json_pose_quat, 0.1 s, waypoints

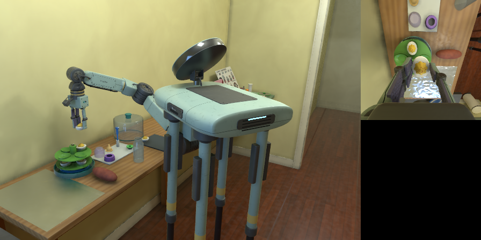R 498 443 241, -1 -1 -100, -85 -53 1, 40. Base. Camera -940 686 755, 83 -46 -33, -48 -88 3
{"arm": {"position": [0.498, 0.443, 0.241], "rotation": [0.007, 0.876, -0.483, -0.002], "gripper": 0.040}, "base": [0.000, 0.000, 0.000]}

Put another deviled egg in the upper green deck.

{"arm": {"position": [0.492, 0.505, 0.213], "rotation": [-0.002, 0.878, -0.478, -0.002], "gripper": 0.039}, "base": [-0.001, 0.000, 0.000]}
